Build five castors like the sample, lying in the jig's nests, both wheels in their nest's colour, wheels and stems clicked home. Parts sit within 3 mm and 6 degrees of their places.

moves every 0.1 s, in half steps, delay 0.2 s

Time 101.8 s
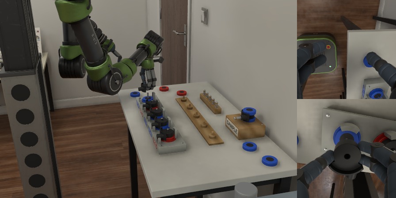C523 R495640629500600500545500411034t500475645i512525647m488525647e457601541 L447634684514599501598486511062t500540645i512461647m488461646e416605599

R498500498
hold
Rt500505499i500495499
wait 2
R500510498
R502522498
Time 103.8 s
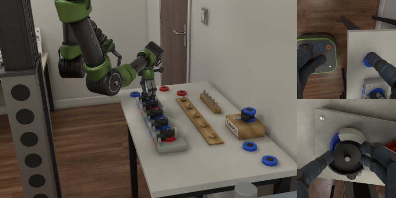C523 R495652629500600500545500411034t500474645i512525647m488525646e457602540 L447634684514599501598486511062t500540645i512461647m488461646e416605599

R500490498t500498500i500502500m500502500
R498478498t500497500i500504500m500504500
R498464500t500496500i500505500m500505500
R492456513t500488500i500511500m500512500
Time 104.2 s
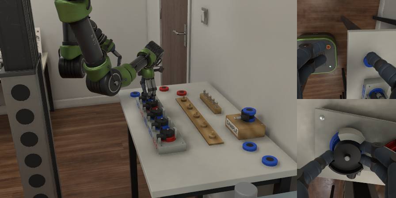C523 R495651629500600500545500411037t500473645i512527647m488526647e457602540 L447634684514599501598486511062t500540645i512461647m488461646e416605599

R482454533t500487500i500512500m500512500
R466464565
R453476591
R443492610
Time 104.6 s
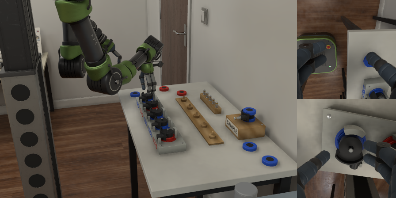C523 R494644631500600500545500411056t500463646i512536647m488536647e457601542 L447634684514599501598486511062t500540645i512461647m488461646e416605599

R440502617
R442516612
R448526599502502500500
R462536569
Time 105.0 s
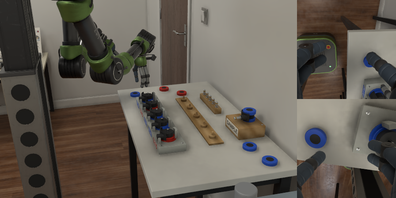C523 R485642650500600500545500411065t500458645i512541647m488540647e458595556 L447634685514599501598486511062t500540645i512461647m488461646e416605599

R479538539
R492526513
hold
hold
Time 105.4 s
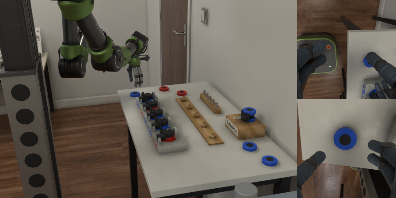C523 R478648664500600499544500410065t500458645i512541647m488540647e458588567 L447634685514599501598486511062t500540645i512461647m488461646e416605599

hold
R498500498
R498502498
R500516498
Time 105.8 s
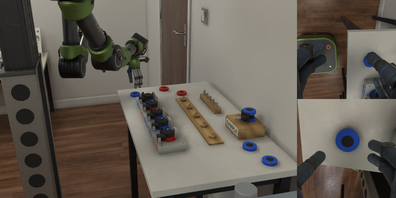C523 R478649665500600500544500410065t500458645i512541647m488540647e458587567 L447634684514599501598486511062t500540645i512461647m488461646e416605599

R500532498500498500500
R501550496
R499560496
R500556498
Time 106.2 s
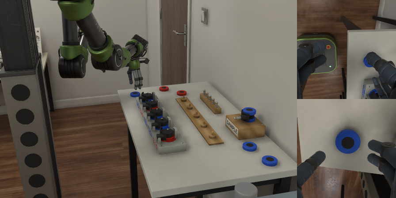C523 R478652665500600500544500410065t500458645i512541647m488540647e458587568 L447634684514599501598486511062t500540645i512461647m488461646e416605599

R498542498
R498522498
hold
hold
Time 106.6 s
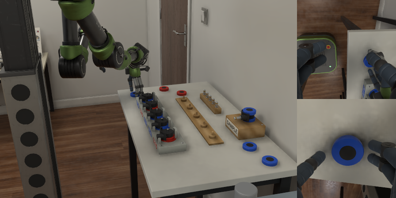C523 R478662665500600500545500411066t500458645i512541647m488540647e459585570 L447634684514599501598486511062t500540645i512461647m488461646e416605599

R499502496
Ri500499500
Rt500504500i500496500m500496500
Rt500505500i500490500m500495500
Rt500505500i500495500
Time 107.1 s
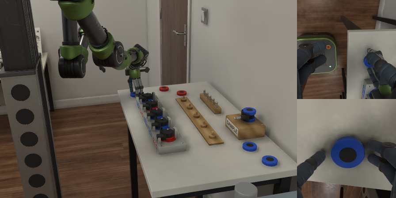C523 R478663665500600500545500411066t500458645i512541647m488540647e459585570 L447634684514599501598486511062t500540645i512461647m488461646e416605599

Rt500505500i500495500m500495500
R498502498t500505500i500495500m500495500
Rt500505500m500495500
Ri500495500m500495500
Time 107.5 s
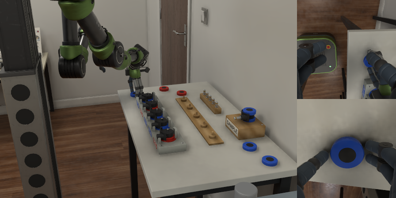C523 R478663665500600500545500411056t500464645i512537647m488537647e459585570 L447634684514599501598486511062t500540645i512461647m488461646e416605599

Rt500504500
Rt500509498i500493499m500493499
Rt500512497i500491498m500491498
R499500496t500510498
R499482494t500507499i500493499m500493499
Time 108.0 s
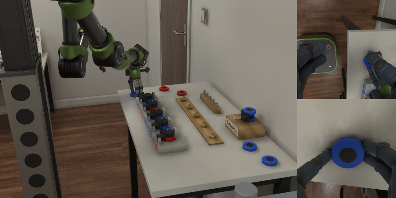C523 R478663665500600500545500411047t500469645i512533646m488533646e459585570 L447634684514599501598486511062t500540645i512461647m488461646e416605599

R504460485t500505500i500495500m500495500
R517432460t500504499i500496500m500496500
R533418425t500503499i500497500m500497500
R545414395i500498500m500498500
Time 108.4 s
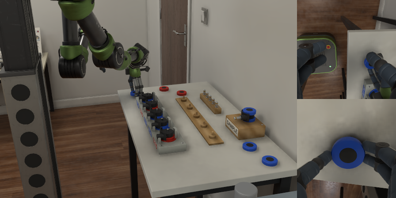C523 R479660664500600500545500411045t500470645i512532646m488532646e459586568 L447634685514599501598486511062t500540645i512461647m488461646e416605599

R553420380t500502500
R557428376i500498500m500498500
R555434380t500501500
R544448402t500502500
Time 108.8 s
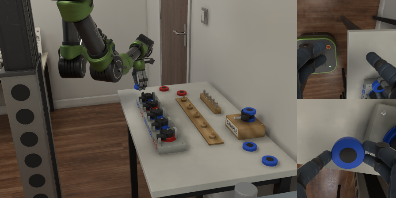C523 R486646649500600501545501411046t500469645i512532647m488532647e458596554 L447634684514599501598486511062t500540645i512461647m488461646e416605599

R531462427m500499500
R517480458t500501500i500499500
hold
hold
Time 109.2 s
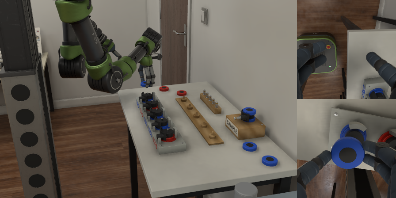C523 R494636631500600501545501411047t500469646i512532647m488532647e458601543 L447634684514599501598486511062t500540645i512461647m488461646e416605599

hold
R498514498502500498500
R498532498503500494500
R498544498503500492500
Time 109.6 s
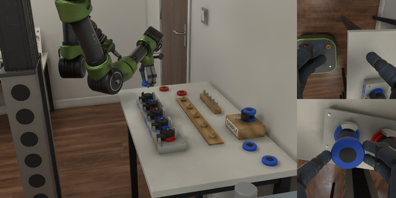C523 R495635628500600500545500411047t500468646i512532647m488532647e458601542 L447634684514599501598486511062t500540645i512461647m488461646e416605599

R498544500503500492500
R498536500503500496500t500501500
R498530498
R498518498
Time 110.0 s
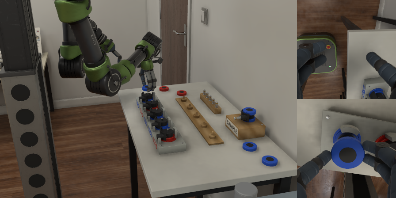C523 R495642629504600502545500411047t500468646i512532647m488532647e456602540 L447634684514599501598486511062t500540645i512461647m488461646e416605599

hold
R498506496
R498506496
hold
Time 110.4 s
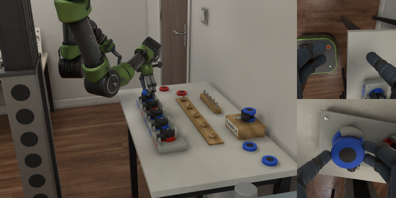C523 R495646629505600503545500411047t500468646i512532647m488532647e455602539 L447634684514599501598486511062t500540645i512461647m488461646e416605599

hold
hold
Rt500501500m500499500
R498496498i500499500m500499500
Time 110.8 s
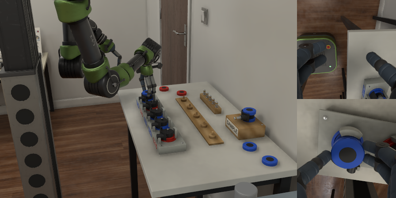C523 R495647629505600503545500411047t500468646i512532647m488532647e455602538 L447634684514599501598486511062t500540645i512461647m488461646e416605599

R498494498t500499500i500501500m500501500
R500490498t500498500i500503500m500502500
R500476498t500496500i500504500m500504500
R501460496t500495500i500505500m500505500
R516454480500504500500t500491500i500507500m500507500
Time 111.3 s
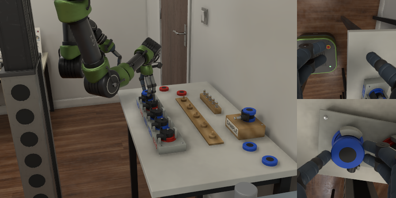C523 R495647629505600503545500411049t500467646i512533647m488533647e455602538 L447634684514599501598486511062t500540645i512461647m488461646e416605599

R537456459500508500500t500493500i500505500
R564468429500514500500
R585480406500518502500
R597490393500522502500
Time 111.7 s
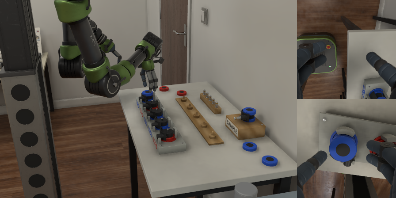C523 R498639626505600503543501410063t500459646i512540647m488539647e456602538 L447634685514599501598486511062t500540645i512461647m488461646e416605599

R601496388500526502500
R601498388498528500500
R599500389498532500500
R601500390498534500500
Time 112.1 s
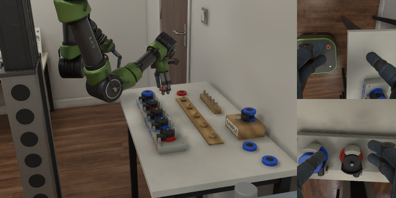C523 R514637608504600503531502405066t500458646i512540647m488541647e458604531 L447634684514599501598486511062t500540645i512461647m488461646e416605599

R601500390498538500500
R601500390498540500500
R601498390498542502500
R601498390498542502500
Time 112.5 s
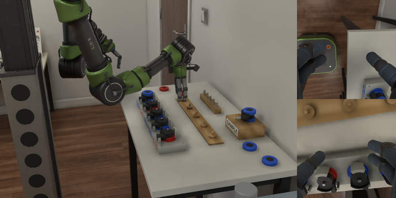C523 R532637588503600502510501401066t500458646i512540647m488541647e461604526 L447634684514599501598486511062t500540645i512461647m488461646e416605599

R601498390500540500500
R601500390500540500500
R601500390498538500500
R601500390498536500500
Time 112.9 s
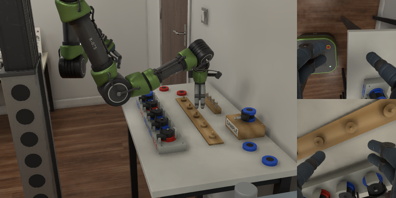C523 R548637571502600501487501401066t500458646i512540647m488541647e468602522 L447634684514599501598486511062t500540645i512461647m488461646e416605599

R601500392498532500500
R599504391500528500500
R599512393500526500500
R592530400498522500500
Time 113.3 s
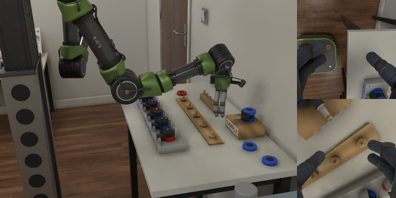C523 R569638549501600500462501407066t500458646i512540647m488541647e478599519 L447634684514599501598486511062t500540645i512461647m488461646e416605599

R580544413498520500500
R555554439498516498500
R528550466500510498500
R509534489
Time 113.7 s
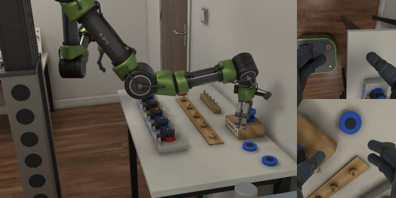C523 R586642530499600500449500414066t500458646i512540647m488541647e491592513 L447634684514599502598486511062t500540645i512461647m488461646e416605599

R500514498500502498500
hold
hold
hold
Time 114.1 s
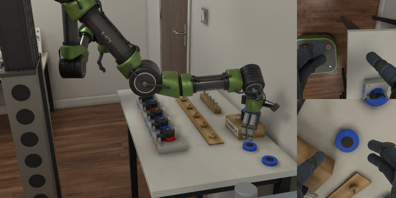C523 R590649526500600500445500416066t500458646i512540647m488541647e494590512 L447634684514599502598486511062t500540645i512461647m488461646e416605599

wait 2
R498498502
hold
R500498502
hold
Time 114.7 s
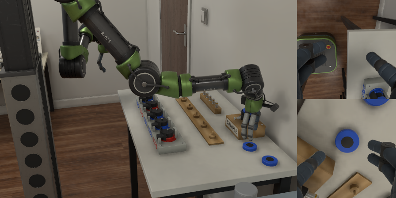C523 R590649526500600500445500417066t500458646i512540647m488541647e494590512 L447634684514599502598486511062t500540645i512461647m488461646e416605599

hold
hold
R496514499
R494532499
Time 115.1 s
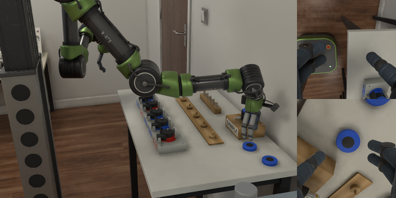C523 R590649526500600500445500416066t500458646i512540647m488541647e494590512 L447634684514599502598486511062t500540645i512461647m488461646e416605599

R494552499
R496560499
R498554498
R498542498
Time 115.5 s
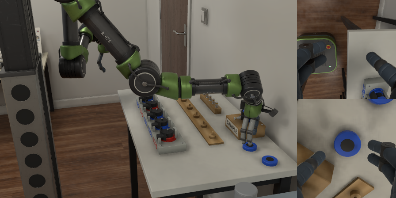C523 R590656526500600500445500416066t500458646i512540647m488541647e494590512 L447634684514599502598486511062t500540645i512461647m488461646e416605599

R498524500
hold
hold
hold
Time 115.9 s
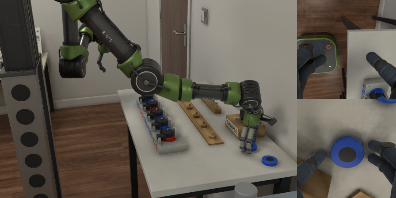C523 R590663526500600500445500417066t500458646i512541647m488541647e495589512 L447634684514599502598486511062t500540645i512461647m488461646e416605599

hold
Rt500508500i500495500m500495500
Rt500510500
Rt500505500
Rt500505500i500495500m500495500
Ri500495500m500495500
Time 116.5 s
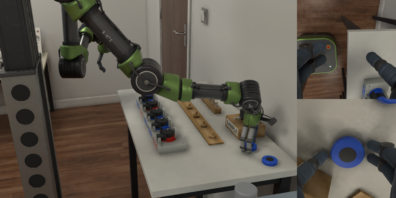C523 R590663526500600500445500416058t500463646i512538647m488538647e495589512 L447634684514599502598486511062t500540645i512461647m488461646e416605599

Ri500495500m500495500
Rt500503499i500498499m500498499
Rt500508498i500495499m500495499
Rt500512497i500492498m500492498
Rt500511498i500491499m500491499
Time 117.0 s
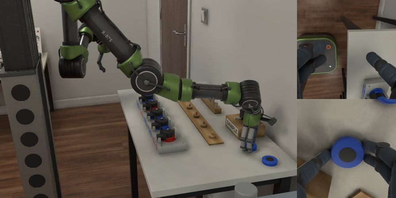C523 R590663526500600500445500416049t500467646i512533647m488533647e495589512 L447634684514599502598486511062t500540645i512461647m488461646e416605599

R498488498
R496468499500498500500t500508498i500492499m500492499
R490436503500492500500t500506499i500494499m500495499
R477408509500484500500t500505499i500496499m500496499
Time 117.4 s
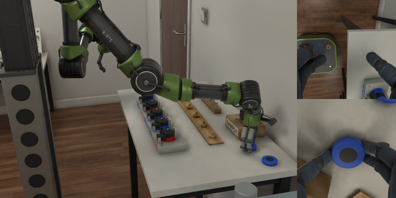C523 R590663526500600500445500416045t500470645i512532646m488532646e495589512 L447634684514599502598486511062t500540645i512461647m488461646e416605599

R456394518500476500500t500503500i500497500m500497500
R431398525500470500500i500498500m500498500
R404414536500464502500t500503500i500497500m500497500
R383434545500458502500
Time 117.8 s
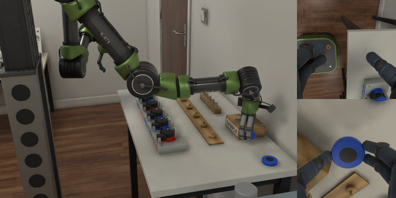C523 R586649527500600500452500412046t500470645i512532646m488533646e491592512 L447634684514599502598486511062t500540645i512461647m488461646e416605599

R367452551500450502500t500502500
R358468554500444502500i500498500m500498500
R352482557502440502500i500499500m500499500
R352492557502440502500t500502500
